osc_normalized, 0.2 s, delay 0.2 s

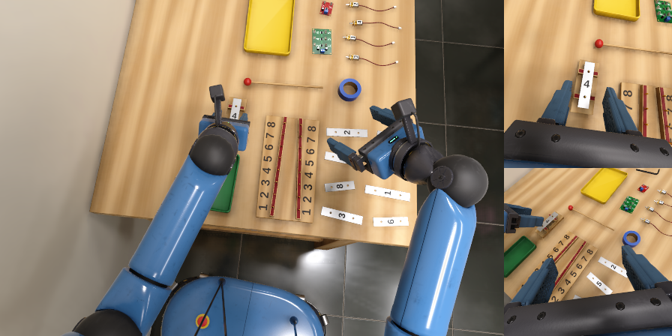R 571 -116 997, 51 51 -69, 75 -66 7, 94. L 590 133 882, 64 3 -77, 5 -100 0, 46. Camera 278 31 1660, 26 4 -96, 21 -98 1

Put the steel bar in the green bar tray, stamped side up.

[0.000, 0.000, 0.000, 0.000, 0.000, 0.000, -1.00, 0.004, 0.000, -0.007, 0.002, -0.006, -0.001, 0.01]
